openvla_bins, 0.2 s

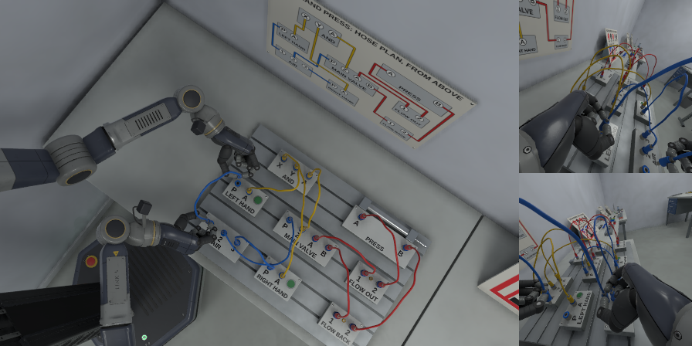R -125 121 1121, 59 -38 71, 70 69 -21, 2, tips 18 34 107, 19 57 108, 7 45 62, -10 43 56, -22 42 50. L -48 15 1131, 3 91 41, -100 4 -3, 2, tips 18 -34 106, 18 -57 107, 6 -45 63, -10 -43 56, -22 -42 51. Base. Camera 1237, 0 -20 -98

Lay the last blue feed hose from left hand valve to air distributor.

129 131 143 128 128 128 0 128 126 128 128 129 129 128 128 128 128 128 128 128 128 128 125 136 146 122 125 131 0 129 127 127 129 129 127 128 128 128 128 128 128 128 128 128 128 128 128
